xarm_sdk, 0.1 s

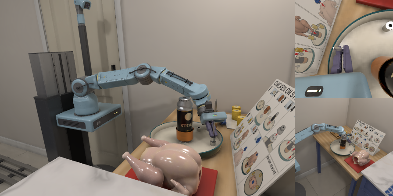R 839 -121 56, 38 -64 -67, -86 -52 1, 5. Base. Camera 899 -835 401, -42 87 -26, 91 42 -5
arm.set_servo_cartesian([838.8, -120.8, 56.0, 179.5, -47.6, -58.5])
arm.set_gripper_position(53)
base.move(0.0, 0.0, 0.0)

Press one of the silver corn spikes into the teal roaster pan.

arm.set_servo_cartesian([839.1, -120.9, 56.8, 179.5, -47.7, -58.6])
arm.set_gripper_position(0)
